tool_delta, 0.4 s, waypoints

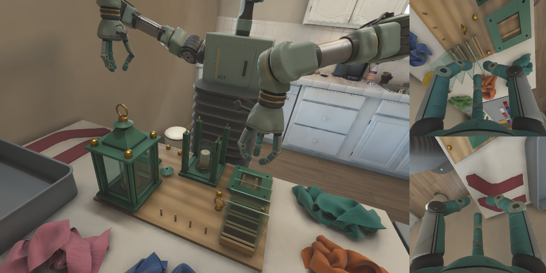R -307 169 753, 0 100 0, -98 0 -22, 34, tips 0 -25 146, 22 13 146, -22 13 146. L 167 298 435, 1 100 0, 30 -1 95, 24, tips 0 20 146, 17 -10 147, -17 -10 147. Base. Camera 530, 5 50 87, 100 -9 0

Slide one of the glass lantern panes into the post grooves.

R500500500500500500501i500501500m500500500 L491491528500500507501t500500500i500500500m500500500 B500500500
